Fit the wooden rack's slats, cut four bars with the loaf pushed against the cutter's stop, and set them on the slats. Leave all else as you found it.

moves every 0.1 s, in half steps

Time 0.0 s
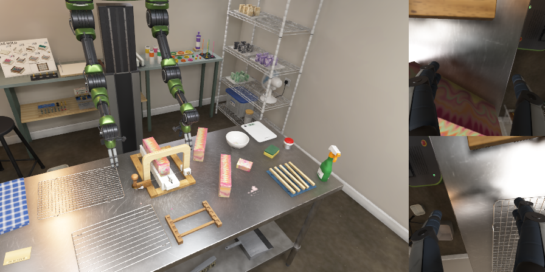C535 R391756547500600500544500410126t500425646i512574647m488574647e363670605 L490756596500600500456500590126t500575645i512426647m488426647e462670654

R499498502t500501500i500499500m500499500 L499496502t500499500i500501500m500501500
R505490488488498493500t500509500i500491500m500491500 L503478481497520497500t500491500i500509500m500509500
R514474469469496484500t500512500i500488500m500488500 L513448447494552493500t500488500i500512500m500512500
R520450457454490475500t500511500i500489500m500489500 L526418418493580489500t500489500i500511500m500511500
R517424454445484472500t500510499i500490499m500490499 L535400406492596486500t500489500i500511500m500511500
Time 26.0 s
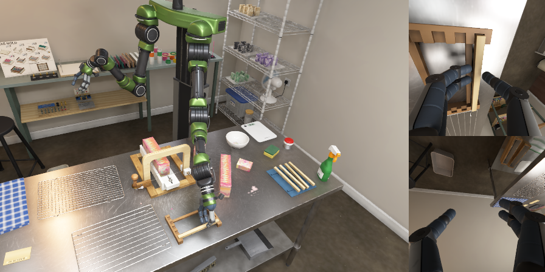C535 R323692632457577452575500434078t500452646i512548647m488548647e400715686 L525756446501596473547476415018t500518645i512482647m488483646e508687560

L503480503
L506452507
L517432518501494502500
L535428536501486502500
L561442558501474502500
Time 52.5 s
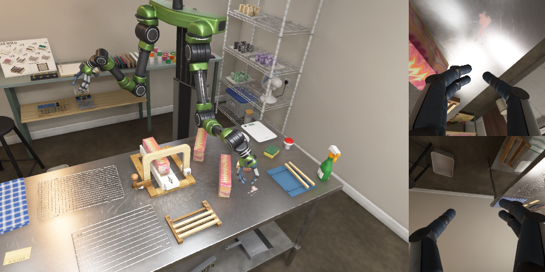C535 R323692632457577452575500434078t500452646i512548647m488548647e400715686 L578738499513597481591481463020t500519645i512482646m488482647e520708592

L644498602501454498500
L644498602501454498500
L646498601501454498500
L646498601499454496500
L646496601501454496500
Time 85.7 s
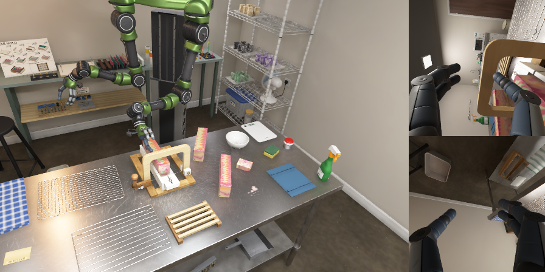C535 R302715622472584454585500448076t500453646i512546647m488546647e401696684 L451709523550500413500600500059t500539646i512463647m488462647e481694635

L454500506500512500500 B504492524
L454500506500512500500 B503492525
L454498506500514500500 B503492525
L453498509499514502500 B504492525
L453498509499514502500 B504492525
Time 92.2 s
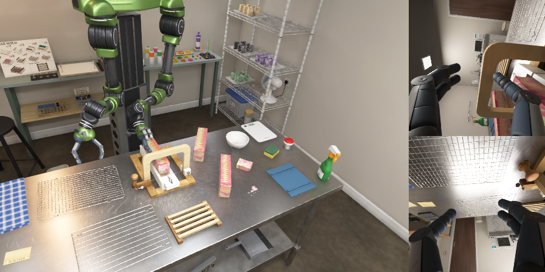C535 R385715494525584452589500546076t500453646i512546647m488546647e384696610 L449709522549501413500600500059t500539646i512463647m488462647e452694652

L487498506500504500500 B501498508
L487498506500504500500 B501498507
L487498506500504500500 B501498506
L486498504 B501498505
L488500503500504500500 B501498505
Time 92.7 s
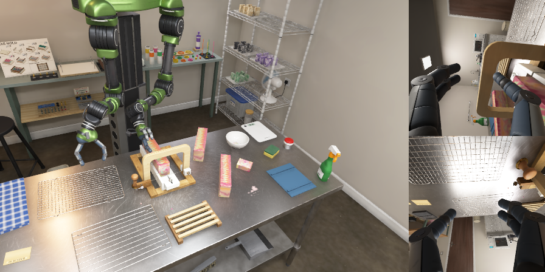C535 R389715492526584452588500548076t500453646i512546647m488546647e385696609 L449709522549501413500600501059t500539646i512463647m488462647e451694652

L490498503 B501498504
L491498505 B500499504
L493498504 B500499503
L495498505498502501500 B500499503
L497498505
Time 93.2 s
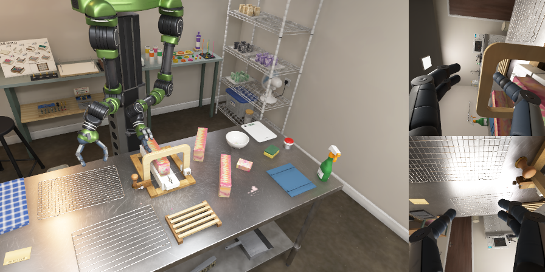C535 R391715491527584453587500549076t500453646i512546647m488546647e385696608 L449709522549501413500600501059t500539646i512463647m488462647e450694652

L497498503
hold
hold
hold
L509520495t500498500i500502500m500502500
L519538485499498498500t500496500i500503500m500503500
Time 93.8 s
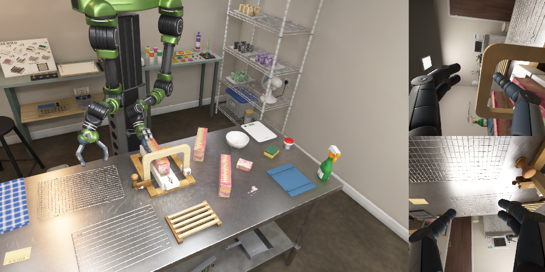C535 R391715491527584453587500549076t500453646i512546647m488546647e385696608 L449710522549500413499600500059t500539646i512463647m488463647e450694652

L527546476t500499500i500501500m500501500
L529540469t500499500m500501500
L529526463
L527514462t500495500i500504500m500504500
L522502465i500505500m500505500
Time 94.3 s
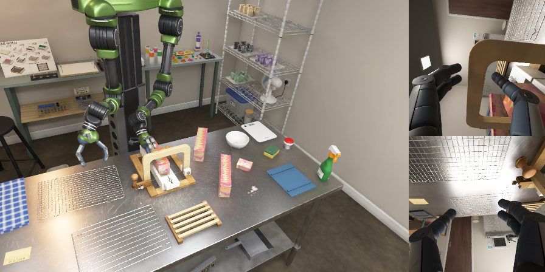C535 R391715491527584453587500549076t500453646i512546647m488546647e385696607 L455717514549500413500600500052t500535646i512465647m488466647e450692647

L518500474t500495500i500505500m500505500
Lt500496499m500503499
Lt500490498i500507499m500507499
Lt500499500i500502500m500501500
L501498502t500497500i500504500m500503500
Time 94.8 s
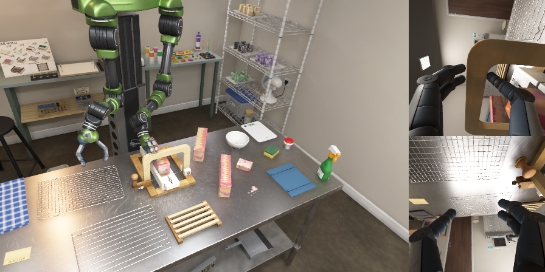C535 R391715491527584453587500549076t500453646i512546647m488546647e385696608 L457717511549500413500600500037t500526645i512472646m488472646e450691643

Lt500497501i500504500m500504500
Li500505500
Lt500496500i500505500m500505500
Lt500501500i500500501m500501500
Lt500491497i500507498m500506498
Lt500481493i500514496m500513496
Lt500474489i500520493m500519494
hold
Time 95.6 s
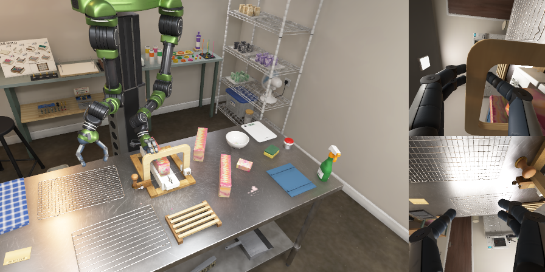C535 R391715491527584453587500549076t500453646i512546647m488546647e385696608 L457717511549500413500600500030t500523645i512476647m488476646e450691643

Li500520493m500519494
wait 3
R543502538498500499500 L526468520491500519500
R588508572 L556440537479500537500
R623512601495500497500 L585418554469500554500
R634510613493500498500 L604416563465500561500
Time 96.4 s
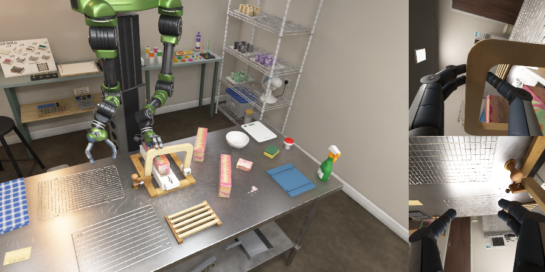C535 R402716499527583452587500549076t500453646i512546647m488546647e380694615 L463711515549500413485598492029t500523644i512476646m488476646e454693650

R636512612493500496500 L614426571463500564500
R636512610493500496500 L621438573463500564500
R635514608495500495500 L624454576463498564500
R637514608495500495500 L627470578463498564500
R637514608495498495500 L631486578463498564500
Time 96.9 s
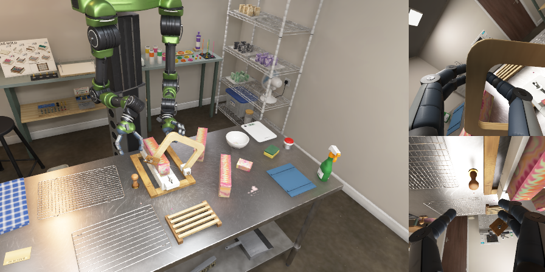C535 R430719521529580447587501548076t500453646i512546647m488546647e363692611 L487698528549500413445577469029t500522644i512476646m488476646e460697667

R633516607495498497500 L632500580463500564500
R617522595497498497500 L632516580463500564500
R596528580497500497500 L631532578462500566500
R567538554 L626548576462498566500
R542542534 L619562573462498566500
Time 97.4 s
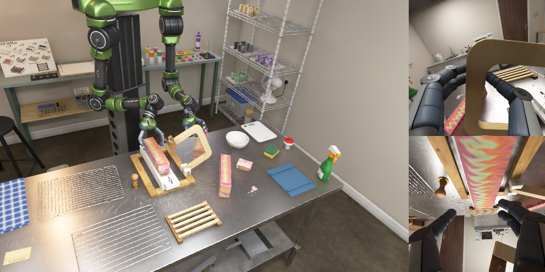C535 R452724539530577444587501549076t500453646i512546647m488546647e368695597 L513701543549500413418536454029t500522644i512476646m488476646e459697676

R519534518 L612576569463498564500
L600582562465498561500
L570562545475498544500
R498502501 L536534525484500525500
L511512511
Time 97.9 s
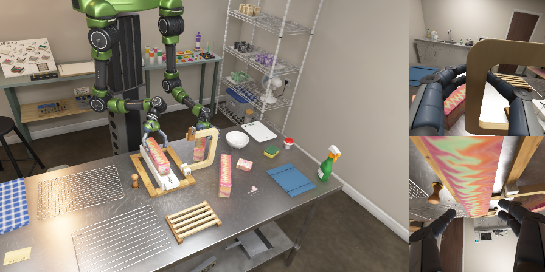C535 R455728541531578445587500549076t500453646i512546647m488546647e369695596 L531714554550501413413496450029t500522644i512476646m488476646e462697673

hold
hold
L499498504
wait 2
R501498504
hold
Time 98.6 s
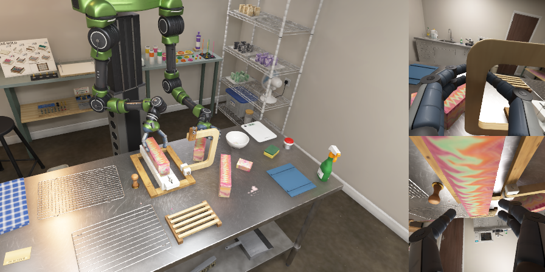C535 R455728541531578445587500549076t500453646i512546647m488546647e369695596 L532715554549500413413493451029t500522644i512476646m488476646e462697673

hold
hold
hold
R496514501
R496528499
R496542499
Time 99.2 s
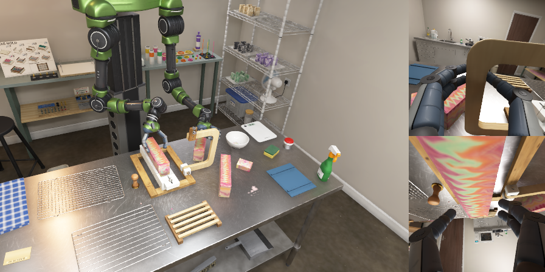C535 R455730541531578445587500549076t500453646i512546647m488546647e369695596 L532715554550500413413493451029t500522644i512476646m488476646e462697673

R498544499t500503500i500496500m500496500
R498542501t500504500
R498536501t500504500i500496500m500496500
R499524502t500502500i500499500m500499500
Rt500506499i500495499m500495499 Lt500477491m500520493
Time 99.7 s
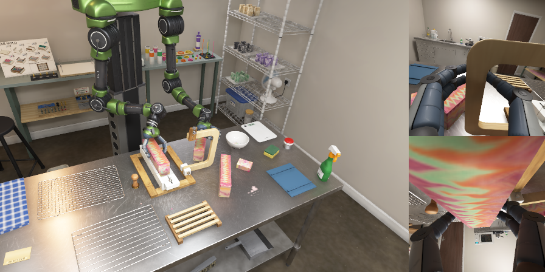C535 R455738540531578445587500549069t500456646i512543647m488543647e368695596 L532715554550500413413493451029t500522644i512476646m488476646e462697673

R499504502t500502500i500498500m500498500
Rt500507499i500494499m500494499
Rt500505500i500495500m500495500
Rt500505500i500495500m500495500
Rt500502500i500498500m500498500
Rt500507499i500495500m500495500
Rt500513498i500491499m500491499
Rt500514498i500489499m500489499
Rt500514498i500489499m500489499
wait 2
R502494499
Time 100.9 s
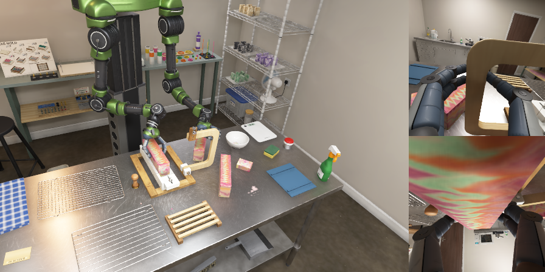C535 R455739540531578445587500549058t500463645i512538647m488538647e368695596 L532715554549500413413493451029t500523644i512476646m488476646e462697673

R505492496
R507490488
R509492479
R509492473
R509492473
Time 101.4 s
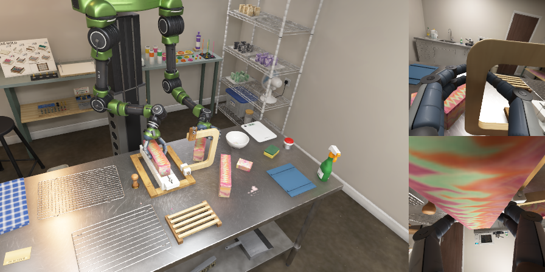C535 R456739537531578445587500549058t500463645i512538647m488538647e370696597 L532715554549500413413493451029t500523644i512476646m488476646e462697673

R508494477
R508494483
R505496488
R504498493 Li500521492
R501498496
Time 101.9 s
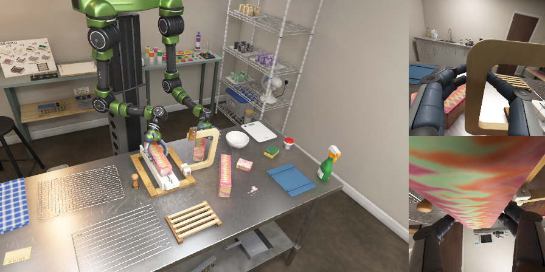C535 R458739534531578445587500549058t500463645i512538647m488538647e373696597 L532715554549500413413493451029t500523644i512476646m488476646e462697673

hold
R499498498500500500500
Ri500488498m500488498
hold
hold
R500500500t500507499i500494499m500494499 L472472489510500483500
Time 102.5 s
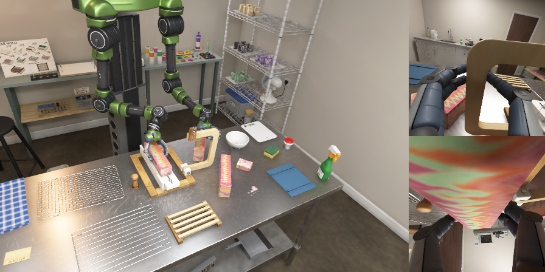C535 R458739533531578446587500549058t500463645i512538647m488538647e373696597 L532715554549500413413493451029t500523645i512476646m488476646e462697673

R499494502t500501500i500500501m500500501 L445450473518500468500
R498468501t500498500i500502500m500502500 L421434461525500454500
R491438498t500498500i500503500m500503500 L411434454528500449500
R474422486t500497500i500504500m500504500 L404440451530500448500
R451422474502500501500t500492500i500507500m500507500 L401448448530500448500
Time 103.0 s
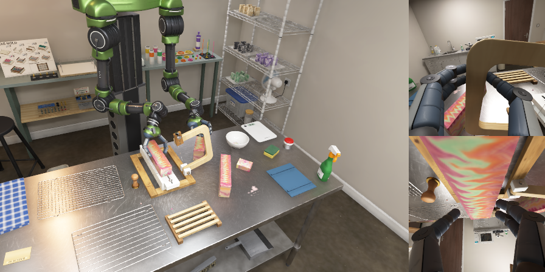C535 R456730532531578445587500549065t500460645i512542647m488542647e373696597 L517703545550500413417529452029t500522645i512476646m488476646e459697676

R420434451503500503500t500492500i500507500m500505500 L396458445530500448500
R395446435505500503500i500503500 L394468444530502448500
R373456421505500503500 L392478444530500448500
R360460414505500503500 L394488446528500449500
R356462411503500503500 L406496451525500456500
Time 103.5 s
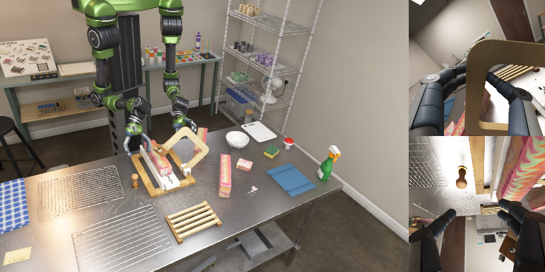C535 R434720517530581449587499550076t500453645i512547647m488546647e367694606 L496697533550500413434565462029t500523645i512476646m488476646e460697673

R353462409504500505500 L418504458523500461500
R353462409504502505500 L428508464520500466500
R356466411504502505500 L433512466518500468500
R370482419503502503500 L435516468518502468500
R390498432503500503500 L435518468518502468500t500478492
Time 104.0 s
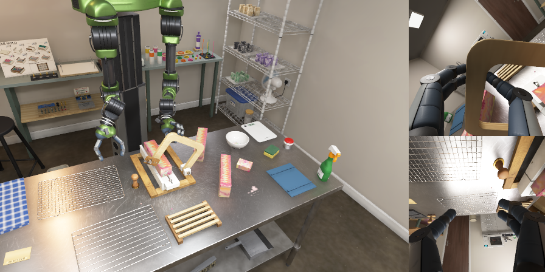C535 R406714499528583452587500550076t500453645i512547647m488546647e379695613 L482699526550499413453584472029t500522644i512476646m488476646e459696665

R426506456 L433524468518502468500
R459506478 L433528466518500468500
L433532466520500468500
L433536468520500468500
L435540468520500468500
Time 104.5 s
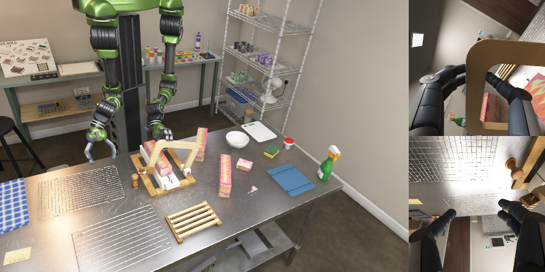C535 R399715495527584453587500550076t500453645i512547647m488546647e383695611 L470705519550499414473595483029t500522644i512475646m488476646e457695657

L438544469520502468500
L440546471521502470500
L443550472521502470500
L445552473520500468500
L450552476519500470500
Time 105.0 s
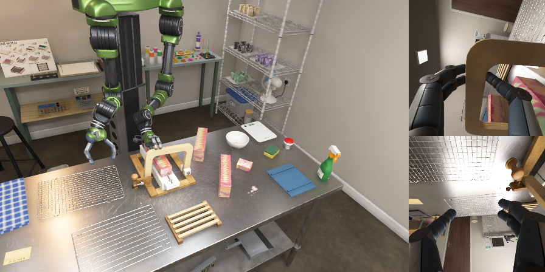C535 R399715495527584453587500550076t500453645i512547647m488546647e383695611 L460714513550499413494600496029t500522645i512475646m488476646e452692647

L463540485515502477500
L482518495506502492500
L521476517492500515500
L556440537479502539500
L587418553469500554500
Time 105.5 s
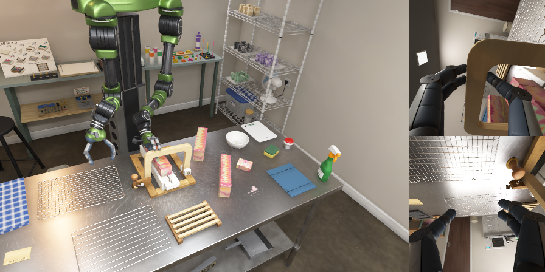C535 R399715495527584453587500550076t500453645i512547647m488546647e383695611 L459714513550500413493600496029t500523645i512476646m488476646e452692646

R508498508 L605414565465500561500
R552504517501500502500 L614424571463500564500
R601514529502500501500 L621438573463500564500
R639520539502500501500 L626454576461500564500
R655522543504500501500 L629468577461500564500
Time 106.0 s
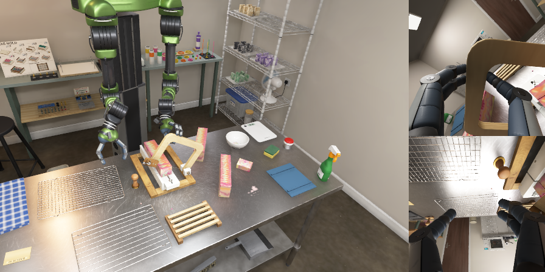C535 R414717499526585454587500550076t500453645i512547647m488546647e379696609 L484699527549501413448580471029t500523645i512476646m488476646e459696664

R659522544505500503500 L631486578461498564500
R661522545 L632500580463498564500
R661522545505500503500 L632518580463498564500
R660522546 L629532579463498564500
R660522546504500501500 L626548576461498564500
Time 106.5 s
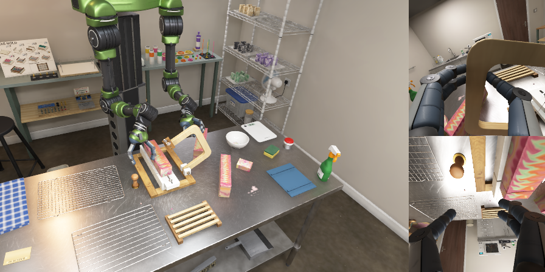C535 R447722508524586456587501549076t500453645i512547647m488546647e383697595 L511700542549501413420541456029t500523645i512476646m488476646e459697675

R653524544504500501500 L621562573462498566500
R626530536 L614578569462498566500
R592534527 L602582562465498561500
R552526517504498499500 L570564545473498545500
R523514508 L536536525
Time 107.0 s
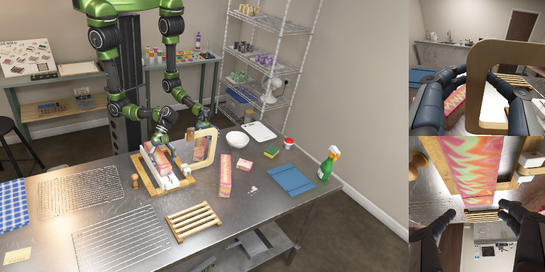C535 R469728514523587457587501549076t500453645i512547647m488546647e396696587 L531714554549500413413496451029t500523645i512476646m488476646e461697674

hold
L502502506
hold
hold
R500514500
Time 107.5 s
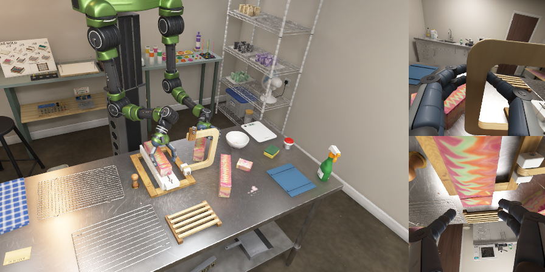C535 R469729514524588458587500550076t500453645i512547647m488546647e397696587 L532715554549500413413493451029t500523645i512476646m488476646e462697673

R502530499
R501542498
R499544498t500504500i500497499m500496499
R500542500t500505500i500496499
R498536501i500496500m500496500
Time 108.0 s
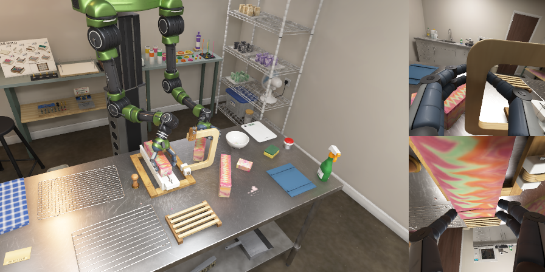C535 R470737513524588458587500549070t500456645i512544646m488543646e397696587 L532715554549500413413493451029t500523645i512476646m488476646e462697673

R499524502t500503500i500498500
Rt500506500i500495500m500495500
R499504502t500501500i500498500m500499500
Rt500504500i500496500m500496500
Rt500505500i500495500m500495500
Ri500495500
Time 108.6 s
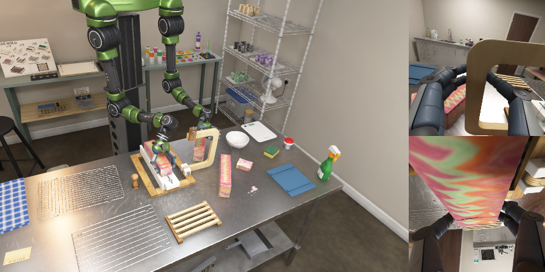C535 R470740513524588458587500550060t500461645i512539647m488538647e396696587 L532715554549500413413493451029t500523645i512476646m488476646e462697673

Rt500499500i500499500m500500501
Rt500503500i500498500m500498500
Rt500507499i500495499m500495499
Rt500510499i500493500m500492499
Ri500493499
Rt500510498m500492499
Ri500493499
hold
Rt500509499
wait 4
R496496501
hold
hold
hold
R499464502
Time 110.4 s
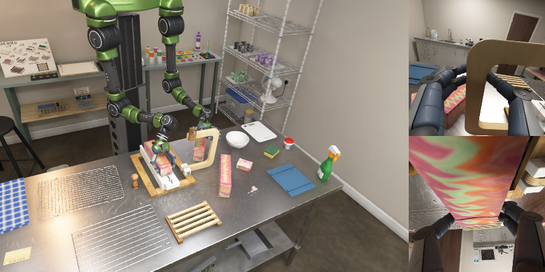C535 R470739513524588458587500550058t500462645i512538646m488538647e396696587 L532715554549500413413493451029t500523645i512476646m488476646e462697673

R500434500
R507414494498496501500
R517418485498488501500
R536436465498474501500
R558454445500458500500
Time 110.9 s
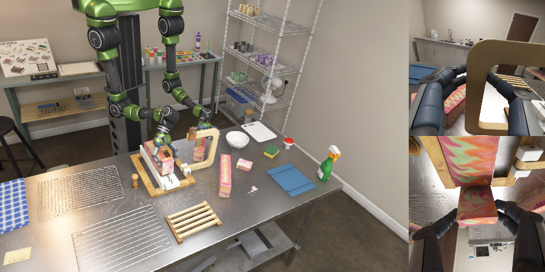C535 R474725509528587460582500557058t500462645i512538646m488538647e399696585 L532715554549500413413493451029t500523645i512476646m488476646e462697673

R579476425500444500500
R596492410500432500500
R606502401499426498500
R610508395499422498500
R612508393498422499500
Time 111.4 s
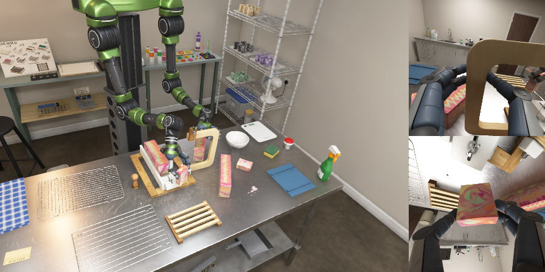C535 R495725491542588479546500589058t500462645i512538646m488538647e411692574 L532715554549500413413493451029t500523645i512476646m488476646e462697673

R612508393498422499500
R609510396498424499500
R602512402499428496500
R587522416499438496500
R569532434499452496500
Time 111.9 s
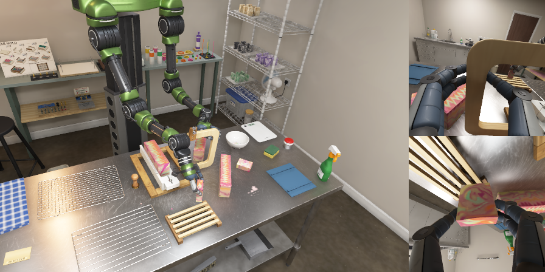C535 R516729471548588502497499600058t500462645i512538646m488538647e427677552 L532715554550500413413493451029t500523645i512476646m488476646e461697673

R543546459499468498500
R523552477
R509542494499492498500
hold
hold
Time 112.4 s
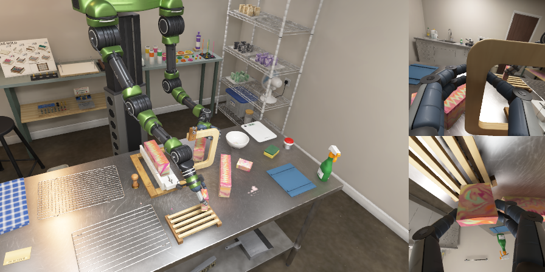C535 R521737467548587507486500599058t500462645i512538646m488538647e434666542 L532715554549500413413493451029t500523645i512476646m488476646e461697673

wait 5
R497496505
hold
hold
R497496505
hold
hold
hold
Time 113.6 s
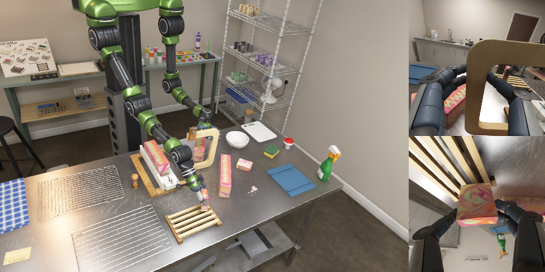C535 R521737467548587507486500599058t500462645i512538646m488538647e434667542 L532715554549500413413493451029t500523645i512476646m488476646e461697673

R497510503498500501500
R496522501
R496526501
R496520501t500507499i500494499m500494499
R497512503t500502500i500498500m500498500
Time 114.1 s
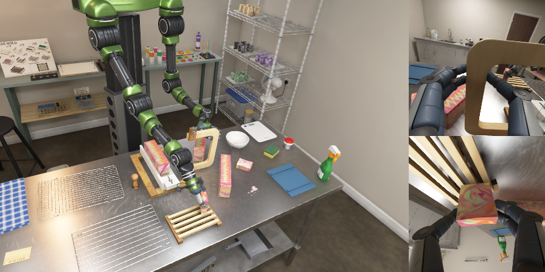C535 R521742467548588506486500599059t500462645i512538646m488538647e435665541 L532715554549500413413493451029t500523645i512476646m488476646e461697673

R497506503t500499500i500501500m500501500
Rt500498500i500502500m500502500
Rt500497500i500504500m500504500
Rt500496500i500505500m500504500
R497498505t500492500i500507500m500506500
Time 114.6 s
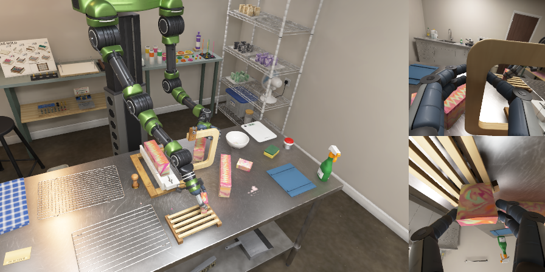C535 R521742466548588506486501599067t500458645i512542647m488542647e436663540 L532715554549500413413493451029t500523645i512476646m488476646e461697673

Rt500494500i500505500
hold
hold
R497464503
R497430503
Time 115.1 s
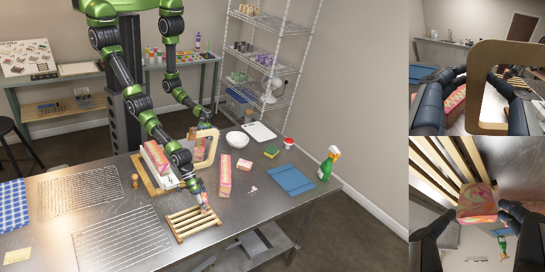C535 R521740466548588506486500599075t500453645i512546647m488546647e435664540 L532715554549500413413493451029t500523645i512476646m488476646e461697673

R493406506
R488404516500504500500
R472418533499512498500
R454434554499524496500
R427458582498538494500
